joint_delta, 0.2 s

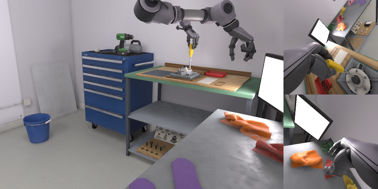R joints -21 28 114 11 -57 26, 380 -399 1119, 0 0 -100, 98 -18 0, 41, tips 15 19 124, 23 75 126, 5 75 125, -11 40 66, -27 38 59. L joints 6 32 88 64 -78 -71, 453 389 1100, 6 5 -100, -40 92 2, 19, tips 15 -28 124, 22 -64 125, 5 -62 125, -12 -43 56, -28 -40 50. Torso joints 795. Base. Camera -206 -1330 1243, 15 95 -29, 99 -15 1

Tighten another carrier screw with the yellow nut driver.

R499502501501500501501t500500500i500500500m500501500r500500500l500500500 L622458352488293191485t505464484i498525489m500513494r500500500l500500500 B500500500
